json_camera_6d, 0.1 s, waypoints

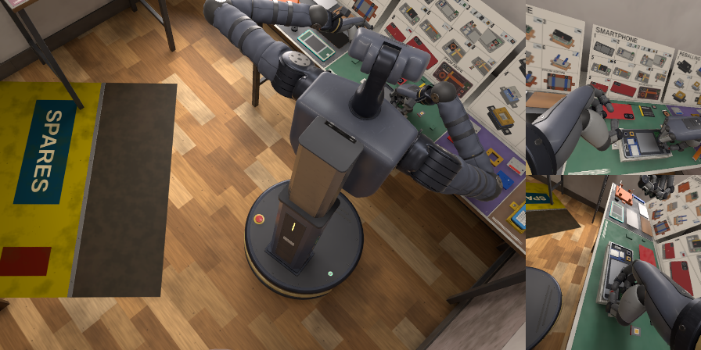R 467 -231 1564, -13 50 86, -43 -81 40, 0, tips 17 35 107, 19 55 108, 6 43 67, -10 41 60, -21 40 54. L 358 -444 1519, 60 69 40, -60 72 -33, 6, tips 18 -32 106, 18 -63 108, 7 -43 74, -10 -40 66, -22 -39 60. Base. Camera 2164, 4 -40 -92
{"right": {"position": [0.467, -0.231, 1.564], "rotation": [-0.892, 0.318, -0.322, -0.433, -0.806, 0.404], "gripper": 0.000, "thumb": [0.017, 0.035, 0.107], "index": [0.019, 0.055, 0.108], "middle": [0.006, 0.043, 0.067], "ring": [-0.010, 0.041, 0.060], "little": [-0.021, 0.040, 0.054]}, "left": {"position": [0.358, -0.444, 1.519], "rotation": [0.523, 0.043, -0.851, -0.604, 0.723, -0.335], "gripper": 0.006, "thumb": [0.018, -0.032, 0.106], "index": [0.018, -0.063, 0.108], "middle": [0.007, -0.043, 0.074], "ring": [-0.010, -0.040, 0.066], "little": [-0.022, -0.039, 0.060]}, "base": [0.000, 0.000, 0.000]}

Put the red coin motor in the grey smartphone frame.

{"right": {"position": [0.461, -0.230, 1.569], "rotation": [-0.896, 0.311, -0.319, -0.424, -0.812, 0.401], "gripper": 0.000, "thumb": [0.017, 0.038, 0.105], "index": [0.019, 0.052, 0.107], "middle": [0.006, 0.043, 0.067], "ring": [-0.010, 0.041, 0.060], "little": [-0.021, 0.040, 0.054]}, "left": {"position": [0.358, -0.444, 1.519], "rotation": [0.523, 0.043, -0.851, -0.604, 0.723, -0.334], "gripper": 0.007, "thumb": [0.018, -0.032, 0.106], "index": [0.018, -0.062, 0.108], "middle": [0.007, -0.043, 0.074], "ring": [-0.010, -0.040, 0.066], "little": [-0.021, -0.039, 0.059]}, "base": [0.000, 0.000, -0.001]}
